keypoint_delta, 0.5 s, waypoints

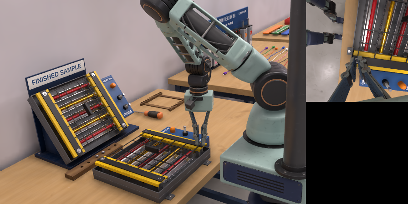R 120 627 1224, -1 100 0, -97 -1 23, 8. Base. Camera 714, -3 36 93, 100 8 0

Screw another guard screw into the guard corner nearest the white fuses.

R497502499511499495493499504
